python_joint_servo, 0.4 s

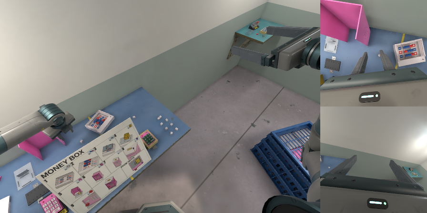R joints 27 44 18 143 -125 90 4, 567 -360 622, 93 23 -29, 31 -91 28, 128. L joints 39 56 -62 99 -138 82 98, 572 467 132, 18 28 -94, 83 -56 -1, 47. Torso joints 915. Base. Camera 131 -8 855, 63 -7 -78, -10 -99 0
right.servo_j([0.478, 0.761, 0.314, 2.502, -2.178, 1.565, 0.075])
right.gripper.move(0.128)
left.servo_j([0.689, 0.978, -1.080, 1.734, -2.417, 1.424, 1.717])
left.gripper.move(0.047)
torso.move(0.915)
base.move(0.000, 0.000, 0.000)

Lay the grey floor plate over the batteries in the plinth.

right.servo_j([0.479, 0.761, 0.311, 2.501, -2.180, 1.566, 0.075])
left.servo_j([0.629, 1.272, -1.132, 1.802, -2.183, 1.154, 1.011])
left.gripper.move(0.040)
